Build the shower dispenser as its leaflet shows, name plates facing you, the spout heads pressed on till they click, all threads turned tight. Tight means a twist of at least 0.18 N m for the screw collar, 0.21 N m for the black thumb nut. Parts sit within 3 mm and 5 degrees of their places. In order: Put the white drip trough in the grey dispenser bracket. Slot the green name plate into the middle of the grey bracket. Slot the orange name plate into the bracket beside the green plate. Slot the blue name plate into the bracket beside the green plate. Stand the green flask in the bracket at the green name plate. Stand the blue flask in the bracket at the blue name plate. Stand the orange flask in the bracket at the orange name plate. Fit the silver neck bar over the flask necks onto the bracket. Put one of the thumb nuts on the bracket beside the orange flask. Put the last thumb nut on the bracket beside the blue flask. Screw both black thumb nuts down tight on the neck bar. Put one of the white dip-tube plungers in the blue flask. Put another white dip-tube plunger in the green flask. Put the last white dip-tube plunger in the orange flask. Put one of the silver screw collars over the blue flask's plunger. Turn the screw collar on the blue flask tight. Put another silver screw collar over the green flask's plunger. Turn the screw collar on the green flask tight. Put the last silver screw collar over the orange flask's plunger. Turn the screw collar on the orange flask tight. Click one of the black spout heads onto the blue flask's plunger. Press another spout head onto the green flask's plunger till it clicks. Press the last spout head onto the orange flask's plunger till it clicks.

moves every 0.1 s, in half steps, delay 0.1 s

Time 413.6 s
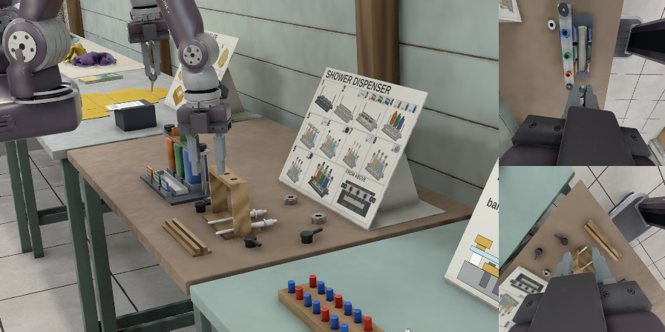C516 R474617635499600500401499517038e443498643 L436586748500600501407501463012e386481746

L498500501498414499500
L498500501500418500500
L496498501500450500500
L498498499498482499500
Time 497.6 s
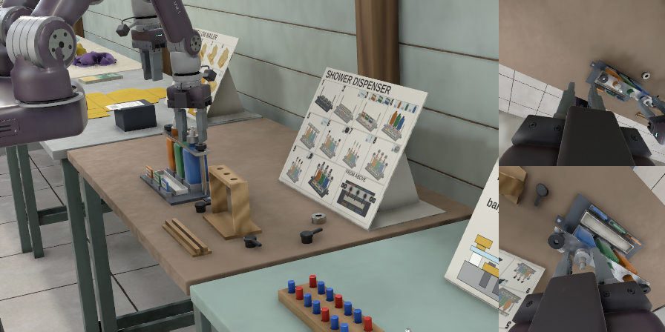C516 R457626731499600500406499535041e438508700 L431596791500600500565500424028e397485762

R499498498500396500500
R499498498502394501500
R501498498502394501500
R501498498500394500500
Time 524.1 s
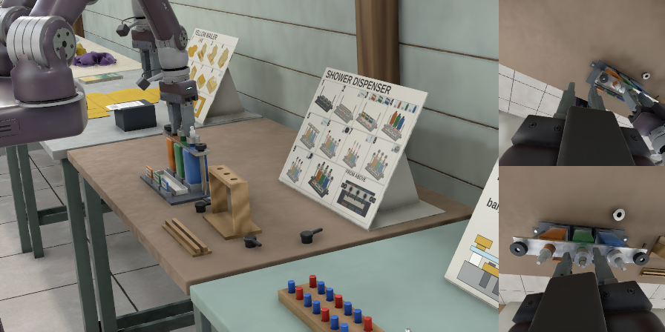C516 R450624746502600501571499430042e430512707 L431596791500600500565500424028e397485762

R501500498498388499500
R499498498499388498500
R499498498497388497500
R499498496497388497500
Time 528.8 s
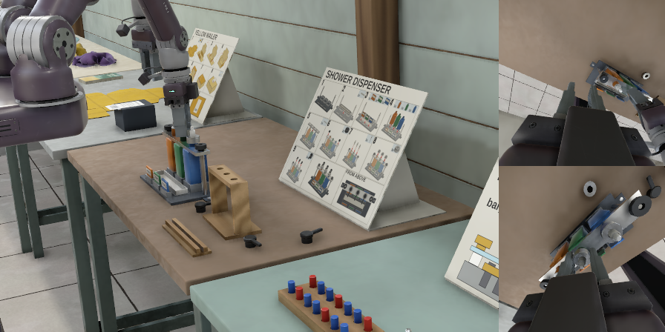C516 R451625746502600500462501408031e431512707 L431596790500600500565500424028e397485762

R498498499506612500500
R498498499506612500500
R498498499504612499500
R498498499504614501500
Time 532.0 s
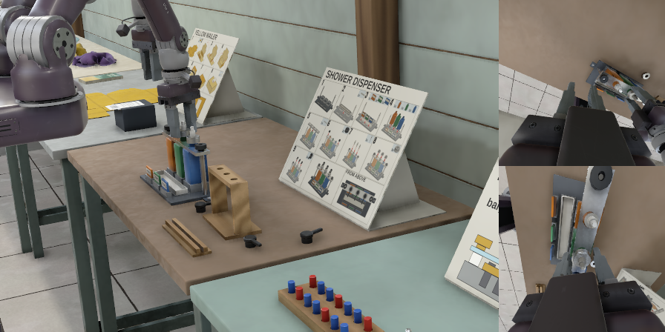C516 R450625746502600501554498584042e430512706 L431596790500600500565500424028e397485762

R499498498496388499500
R501498498496388499500
R501498498499388498500
R499498496499386498500
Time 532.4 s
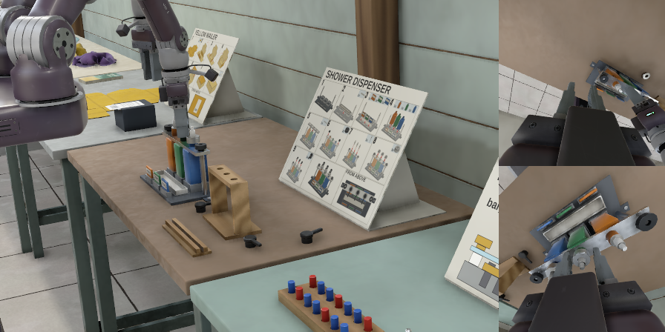C516 R450625746502600501485500599042e430513707 L431596791500600500565500424028e397485762

R499498496498394499500
R499498498498434499500
hold
hold
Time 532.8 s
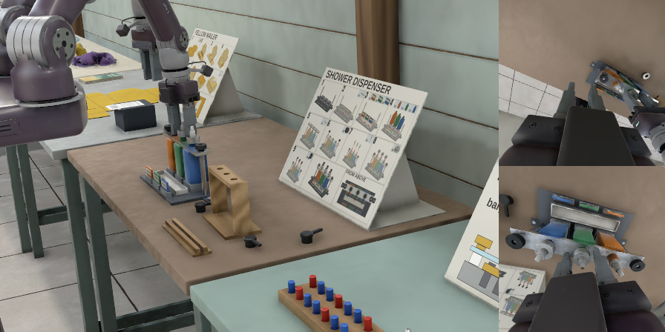C516 R450625746502600501424501565042e430512706 L431596790500600500565500424028e397485762

R499500498500500500460
R499500498500500500460
R499498498500500500462
hold
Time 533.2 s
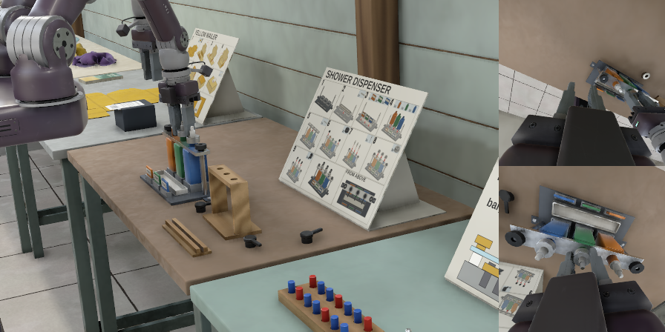C516 R451625746502600501424501565031e430513706 L431596790500600500565500424028e397485762

hold
hold
R499498498502546501500
R499498498504594501500
R498498499504612501500
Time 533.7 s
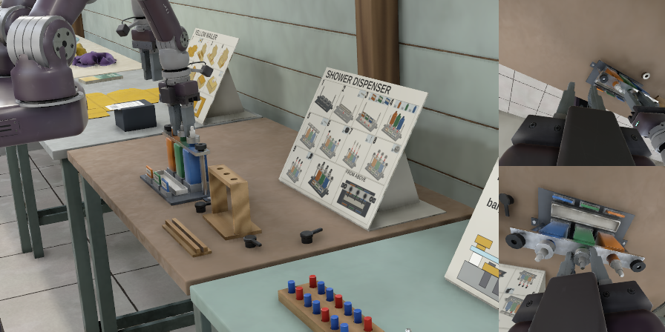C516 R451625746502600501432501574031e430513706 L431596790500600500565500424028e397485762

R498498499506612502500
R496498499506614502500
R496498499505612504500
R498498499505612504500e505496505 Le502504501
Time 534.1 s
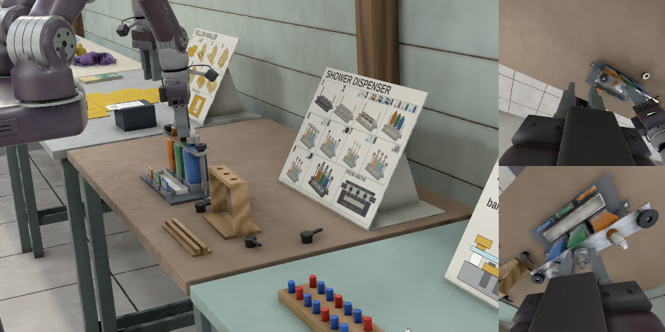C516 R451625746503600501519499598031e430513706 L431596790500600500565500424028e397485762

R498498499506614502500
R498498499506614502500
R498498499506612502500
R498498501504612499500
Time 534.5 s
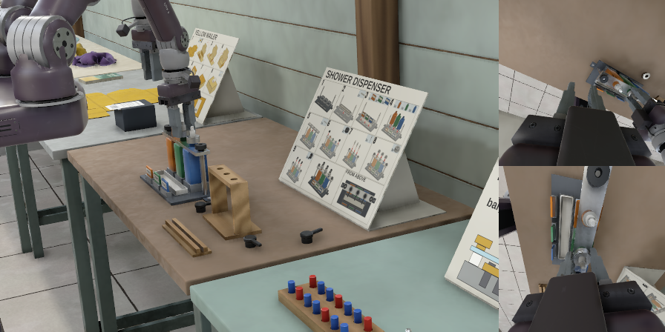C516 R451625746502600501580498560031e431512707 L431596790500600500565500424028e397485762

R498498501504612499500
R498498501504614501500
R498498499506612502500
R500498500506612502500
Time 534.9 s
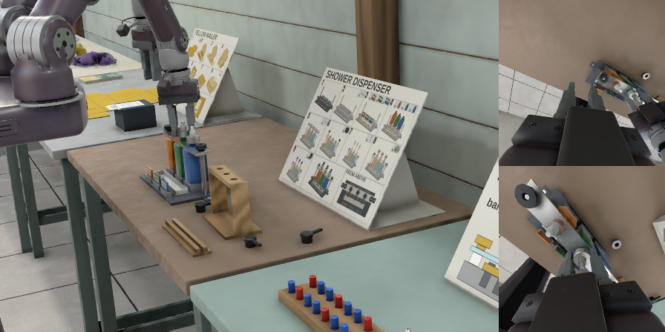C516 R450625746502600500596498471031e431512707 L431596790500600500565500424028e397485762

R500498500504612501500
R500498500504612501500
R500498500506612502500
R500498500506612502500
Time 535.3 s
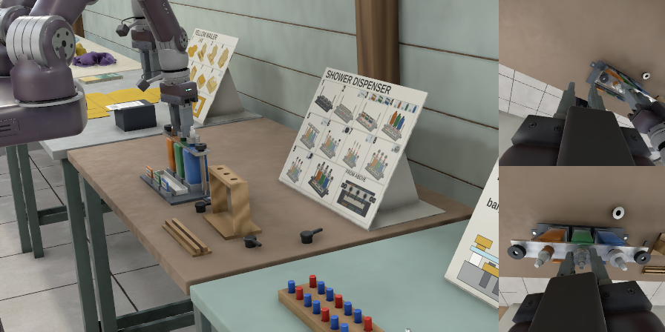C516 R450625746503600500552499415031e430513707 L431596790500600500565500424028e397485762

R500498500506612502500
R500498500506614502500
R500498500506612502500
R500500500506614500500
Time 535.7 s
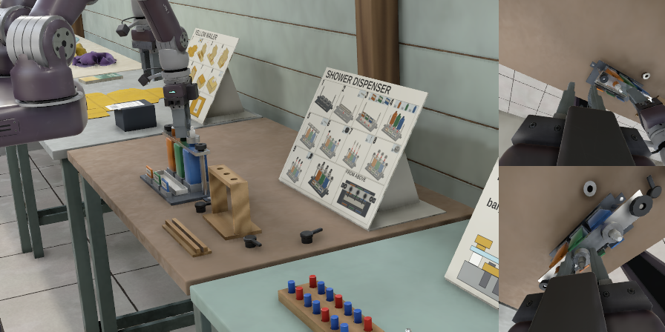C516 R450625746502600500472500404031e431513707 L431596791500600500565500424028e397485762

R500500500506614500500
R498500499506612500500
R498500499506610500500
R499498498504612499500
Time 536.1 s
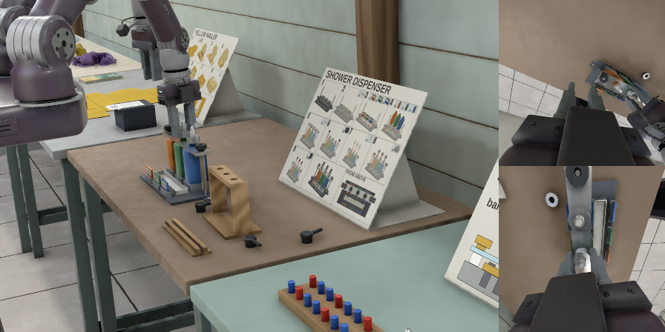C516 R450626746501600501410501457031e431513707 L431596790500600500565500424028e397485762

R499498498504606499511
R499498498502566501500
hold
hold
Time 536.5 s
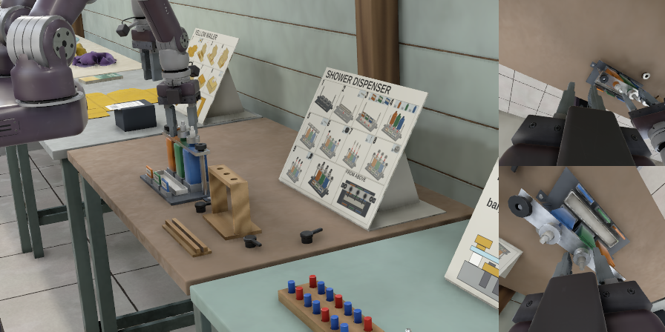C516 R450626746502600501403501525042e431513707 L431596791500600500565500424028e397485762

R499500498501492498500
R499500498499456498500
R499498498499416498500
R499498498498396499500
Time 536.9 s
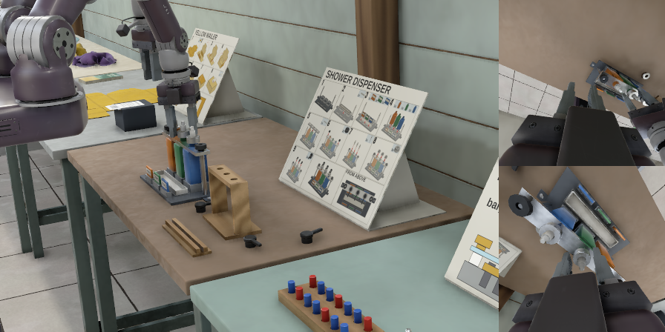C516 R450626746502600501400502505042e430513707 L431596791500600500565500424028e397485762

R499498498496394499500
R501498498496392499500
R499498498498394499500
R499498498498394499500
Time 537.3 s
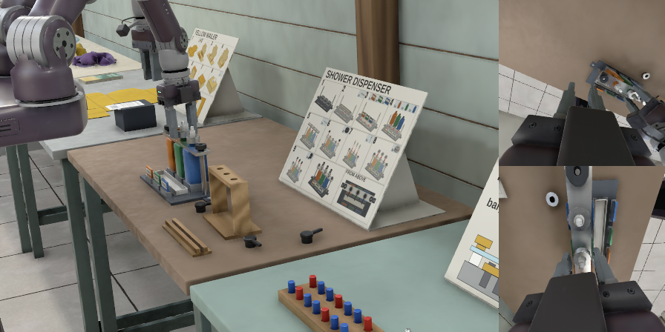C516 R450626746502600501426502432042e431513707 L431596790500600500565500424028e397485762

R499498496499392498500
R499498496499392498500
R499498498496394499500
R499498498496394499500
